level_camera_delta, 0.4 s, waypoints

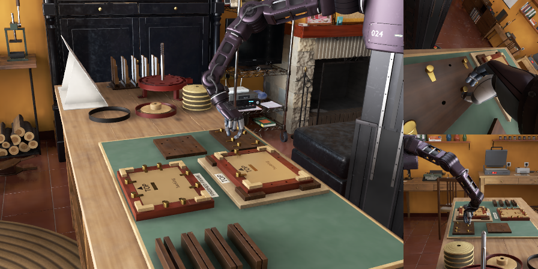R 119 520 1395, 0 100 -1, 75 0 -66, 22, tips 13 22 105, 20 56 105, 5 56 105, -8 34 55, -18 32 50. Base. Camera 568, 1 35 94, 100 -2 0

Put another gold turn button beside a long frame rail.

R500505500501513499499t500500500i500500500m500500500r500500501l500500500 B500500500
